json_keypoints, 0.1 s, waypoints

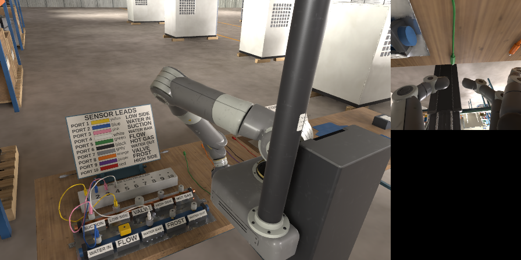R 337 -89 77, -51 -5 -86, -8 -99 10, 26, tips 0 -26 158, 30 122 159, 0 23 160, -30 125 157. Base. Camera -364 541 898, 76 -47 -45, -51 -86 3
{"arm": {"points": [397.4, -83.2, 180.8, 338.6, -66.2, 75.0, 334.7, -111.6, 79.8], "thumb": [0.0, -26.0, 157.8], "index": [30.3, 121.9, 159.5], "middle": [0.0, 23.2, 159.7], "ring": [-30.3, 124.6, 157.1]}, "base": [0.0, 0.0, 0.000]}

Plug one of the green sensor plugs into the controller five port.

{"arm": {"points": [396.3, -82.1, 137.1, 337.5, -64.7, 31.3, 333.6, -110.9, 36.2], "thumb": [0.0, -25.9, 157.8], "index": [30.3, 125.8, 155.7], "middle": [0.0, 23.4, 159.7], "ring": [-30.3, 124.9, 157.2]}, "base": [-0.1, 0.0, 0.000]}
